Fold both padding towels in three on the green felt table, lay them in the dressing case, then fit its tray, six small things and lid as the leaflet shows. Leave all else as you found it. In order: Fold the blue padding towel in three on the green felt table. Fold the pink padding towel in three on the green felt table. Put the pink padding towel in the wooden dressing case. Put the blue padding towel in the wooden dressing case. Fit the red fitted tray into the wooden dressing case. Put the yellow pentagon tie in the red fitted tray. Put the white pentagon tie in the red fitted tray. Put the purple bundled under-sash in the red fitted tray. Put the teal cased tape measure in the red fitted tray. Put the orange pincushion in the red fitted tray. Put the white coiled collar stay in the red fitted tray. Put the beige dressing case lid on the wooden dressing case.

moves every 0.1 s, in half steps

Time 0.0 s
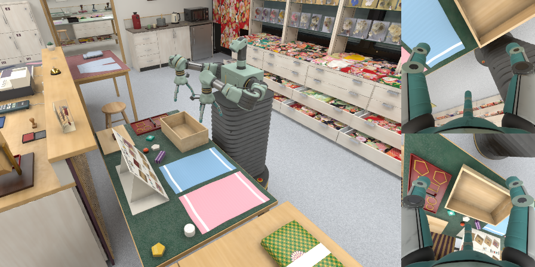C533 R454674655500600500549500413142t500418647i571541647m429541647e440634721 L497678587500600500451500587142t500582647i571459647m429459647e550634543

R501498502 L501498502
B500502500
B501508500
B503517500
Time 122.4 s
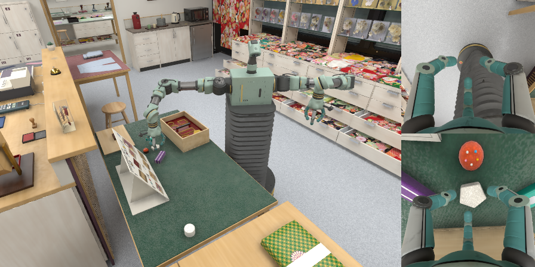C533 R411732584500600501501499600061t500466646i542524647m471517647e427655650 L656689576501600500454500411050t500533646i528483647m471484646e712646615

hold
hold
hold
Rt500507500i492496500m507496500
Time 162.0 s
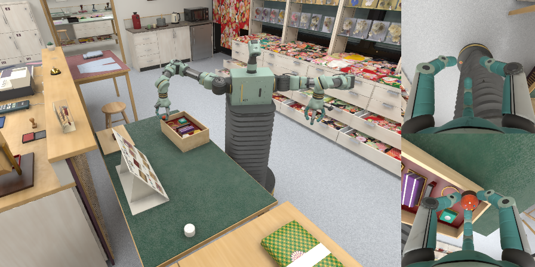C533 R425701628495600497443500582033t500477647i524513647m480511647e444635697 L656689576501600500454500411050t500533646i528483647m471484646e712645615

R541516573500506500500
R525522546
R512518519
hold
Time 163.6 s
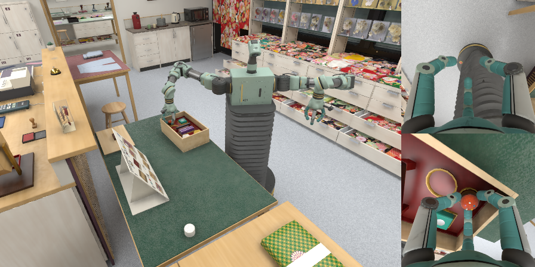C533 R431718638496600496445501583033t500477647i524513647m480511647e449644707 L656689576501600500454500411050t500533646i528483647m471484646e712645615

hold
Rt500491500i506504500m494504500
Rt500492499m495503499
Rt500493498i506504499
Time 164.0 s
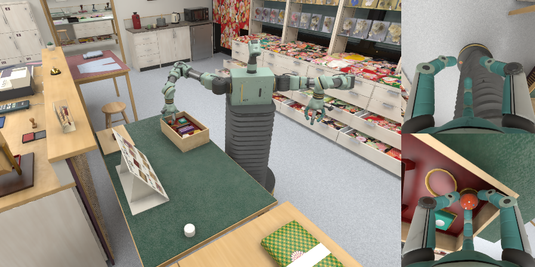C533 R431718638496600496445501583038t500473647i526514647m479512646e449644707 L656689576501600500454500411050t500533646i528483647m471484646e712645615

Rt500495500i504503500m494503500
Rt500499501i501501500
Rt500501501m497502501
Ri499500500
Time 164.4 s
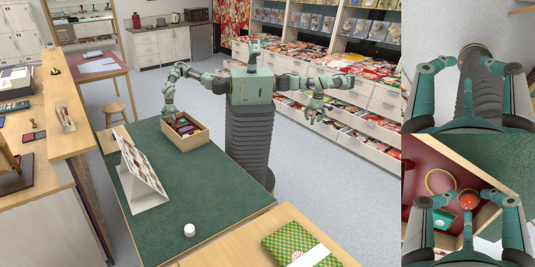C533 R431718638496600496445501583050t500468646i530517647m472516647e449644707 L656689576501600500454500411050t500533646i528483647m471484646e712645615

Rt500502500
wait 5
R499500503
hold
hold
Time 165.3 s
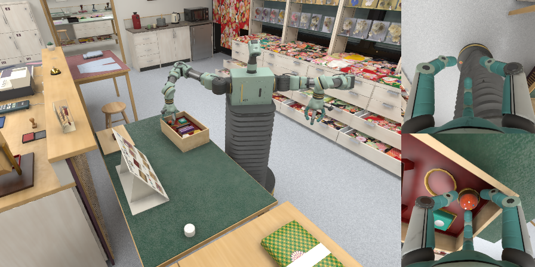C533 R430718638496600496445501583049t500470646i530517647m472516647e449644707 L656689576501600500454500411050t500533646i528483647m471484646e712645615

hold
R500474500
R501450497
R496422484501496502500
R494412465500490500500e487464473
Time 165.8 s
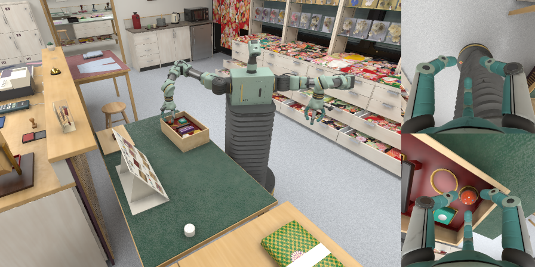C533 R430711637496600496444501583049t500470646i530517647m472516647e450640706 L656689576501600500454500411050t500533646i528483647m471484646e712645615

R485424434500482500500e464470442
R479448410500476500500e449484420
R476468398500472500500e443494408
R477476400500472500500
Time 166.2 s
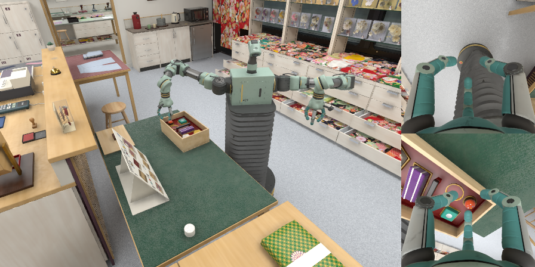C533 R427700622496600496434500575049t500470646i530517647m472516647e442636694 L656689576501600500454500411050t500533646i528483647m471484646e712645615

R483482421500478500500
R488488445498484501500
R495492473
hold
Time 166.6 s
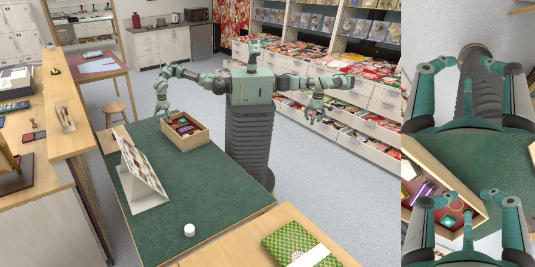C533 R424698610497600495425501567049t500470646i530517647m472516647e436636683 L656689576501600500454500411050t500533646i528483647m471484646e712645615

R500496500500500500500
hold
hold
B501500501
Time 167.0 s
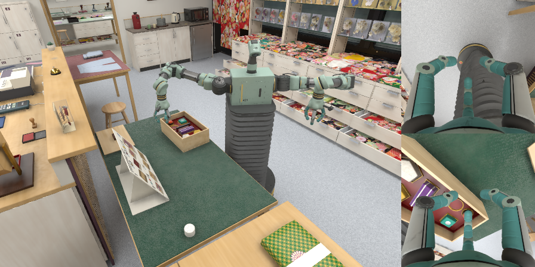C533 R424698610497600495425501567049t500470646i530517647m472516647e436636682 L656689576501600500454500411050t500533646i528483647m471484646e712645615

B506498508
B516496520
B528493535
B539492549
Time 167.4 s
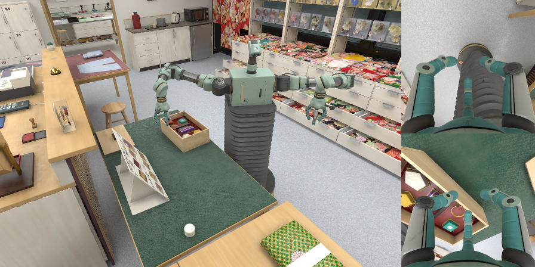C533 R426697597497600494422501562049t500470646i530517647m472516647e434636669 L659688576501600499459499409050t500533646i528483647m471484646e712645616

B548490560
B555489568
B559488573
B559489574
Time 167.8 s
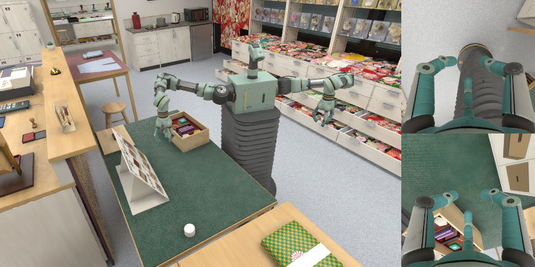C533 R436698546498600495411501546049t500470646i530517647m472516647e431636619 L669689570501600500477500403050t500533646i528483647m471484646e714645621

B557489572
B553490566
B546491558
B536492546
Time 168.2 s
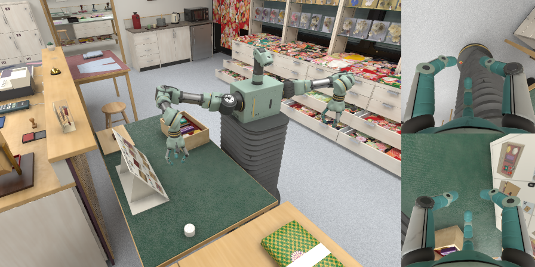C533 R457698499499600495404500528049t500470646i530517647m472516647e438636570 L681689568501600500496500400050t500533646i528483647m471484646e715645628

B526494533
B514496518
hold
hold
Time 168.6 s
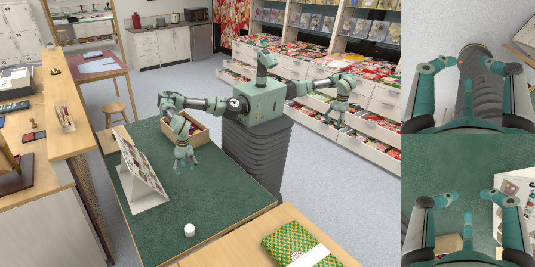C533 R466698485499600495402500522049t500470646i530517647m472516647e442636555 L685689568501600500503500400050t500533646i528483647m471484646e715645630

hold
hold
hold
hold
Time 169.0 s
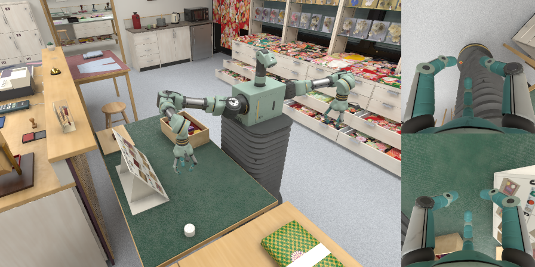C533 R466698485499600494402501522049t500470646i530517647m472516647e442636554 L685689568501600500503500400050t500533646i528483647m471484646e715645629

hold
hold
hold
hold
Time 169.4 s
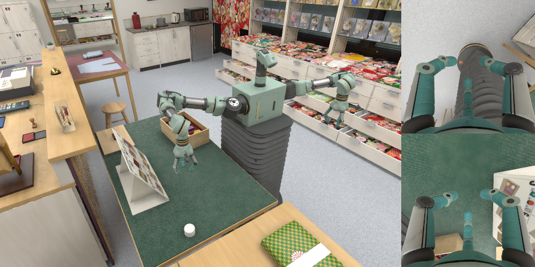C533 R466698485499600494402501522049t500470646i530517647m472516647e442636555 L685689568501600500503500400050t500533646i528483647m471484646e715645629

hold
hold
R502504481500504500500t500492500i503502500m495503500
R504510455500510500500
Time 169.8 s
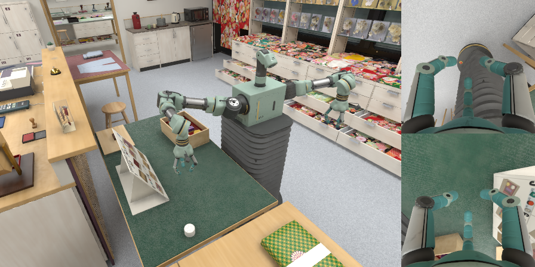C533 R466698485499600494402501522049t500470646i530517647m472516647e442636554 L685689568501600500503500400050t500533646i528483647m471484646e715645629

R509518424500518500500
R511524405500522500500
R513528393500524500500
R512530391501524502500
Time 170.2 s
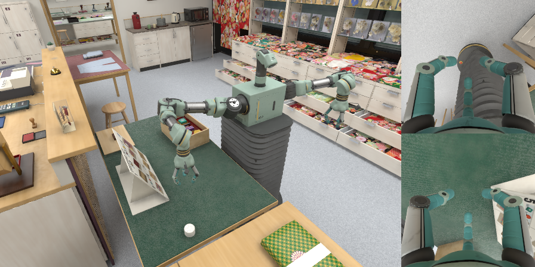C533 R468702468499600495406501535060t500462646i533519647m467519647e444641537 L685689568501600500503500400050t500533646i528483647m471484646e715645629

R512528391499526503500
R512528391498526501500
R512526389498526501500
R512528391498524501500
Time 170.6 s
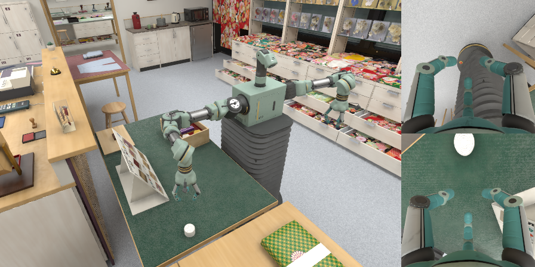C533 R470708448498600496413500549060t500462646i533519647m467519647e452653518 L685689568501600500503500400050t500533646i528483647m471484646e715645629

R513528393499524503500e574570398
R512524400499522503500e583552402
R511514419499518503500e575530422
R506508445498512501500e557520444
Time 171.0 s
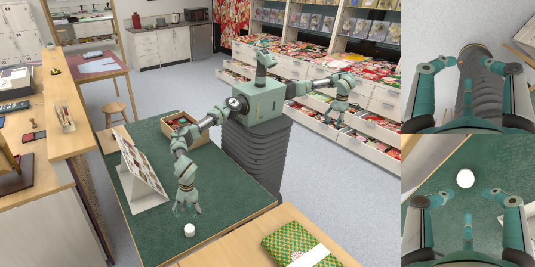C533 R472714429497600497421499561060t500462646i533519647m467519647e466664501 L685689568501600500503500400050t500533646i528483647m471484646e715645629

R503502474
R500498491498502501500
hold
R501496502
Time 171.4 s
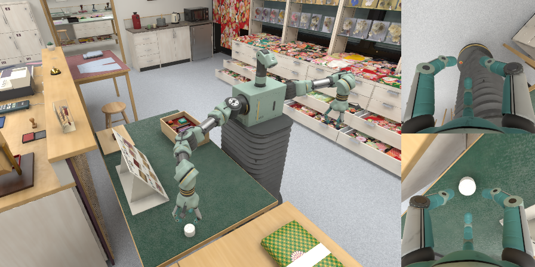C533 R472714425497600497423500563060t500462646i533519647m467519647e469665497 L685689568501600500503500400050t500533646i528483647m471484646e715645630

hold
hold
hold
hold
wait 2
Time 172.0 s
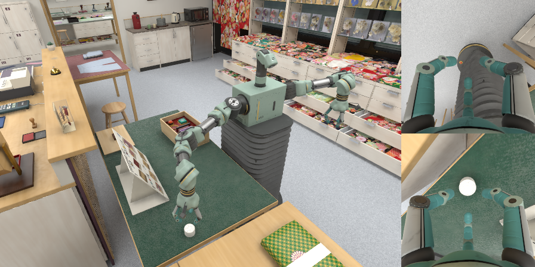C533 R472714425496600496423499563060t500462646i533519647m467519647e469665497 L685689568501600500503500400050t500533646i528483647m471484646e715645629

R501518502
R500542500
R500566500
R499572503
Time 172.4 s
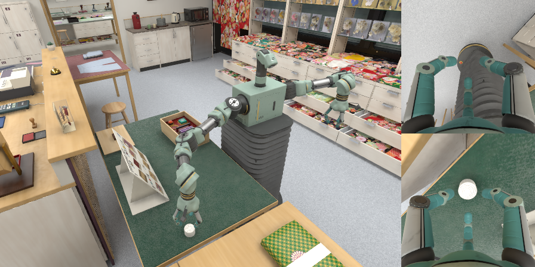C533 R472721425496600497423499563060t500462646i533519647m467519647e470667497 L685689568501600500503500400050t500533646i528483647m471484646e715645629

R499564503498500501500
R499548503
R499526503
hold
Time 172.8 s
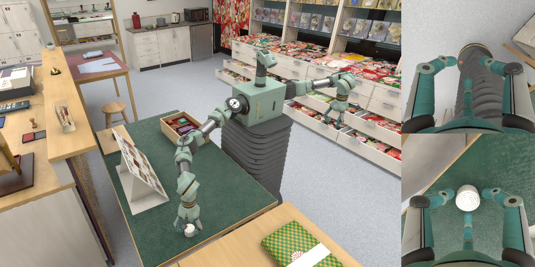C533 R472731425496600496423499563060t500462646i533519647m467519647e470672498 L685689568501600500503500400050t500533646i528483647m471484646e715645629

hold
R502496504
hold
Rt500506500i493496500m508495500
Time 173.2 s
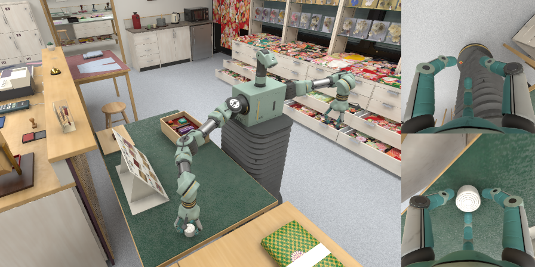C533 R472731425496600496423500563060t500462646i533519647m467519647e470672498 L685689568501600500503500400050t500533646i528483647m471484646e715645629

Rm507496500
Rm507496500
Rm505497499
Rt500501500i498499499m504498500
Rt500502500i498498499
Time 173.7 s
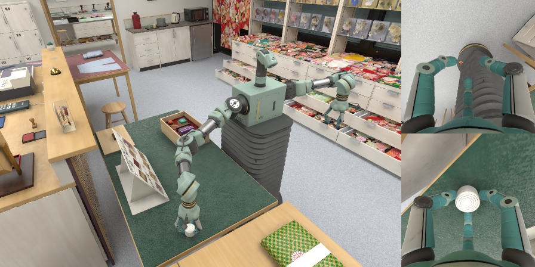C533 R472731425496600496423500563046t500467647i527516647m475514647e470672498 L685689568501600500503500400050t500533646i528483647m471484646e715645629

Ri497497498m502499500
Rt500503500m503498499
Ri497497498m504497499
Rt500504499
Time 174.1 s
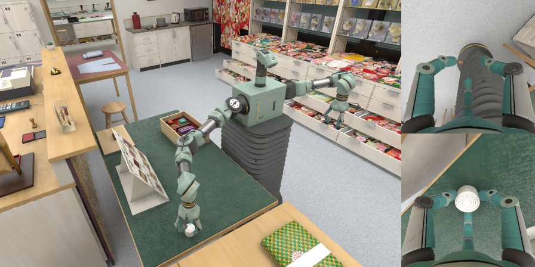C533 R472731425496600496423500563044t500468647i526515646m476514647e470672498 L685689568501600500503500400050t500533646i528483647m471484646e715645629

Rm505497498
hold
hold
R503478505
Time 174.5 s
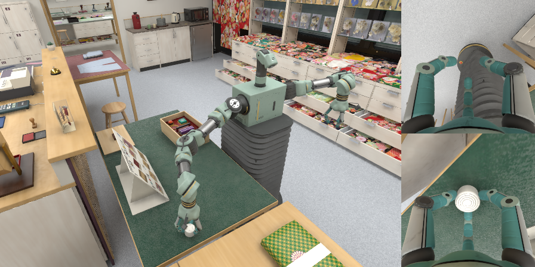C533 R472731425496600496423500563044t500468647i527515646m477513646e470672498 L685689568501600500503500400050t500533646i528483647m471484646e715645629

R507456514
R522438536500498500500
R540436563500494500500
R556442584500492500500
